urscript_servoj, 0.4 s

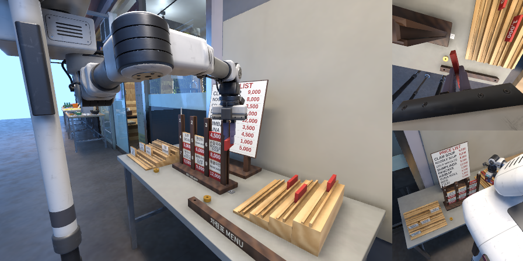R joints 92 98 -88 117 -83 88 -2, 605 -240 238, 1 -1 -100, 46 -89 1, 9. Torso joints 657. Base. Camera 131 -670 391, 60 78 -18, 79 -61 -1
servoj([1.6080, 1.7141, -1.5379, 2.0442, -1.4431, 1.5328, -0.0369])
rq_move(234)
set_torso([0.657])
set_base([0.000, 0.000, 0.0000])

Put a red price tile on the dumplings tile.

servoj([1.4674, 1.7865, -1.3667, 2.1451, -1.2808, 1.6188, -0.2328])
rq_move(255)
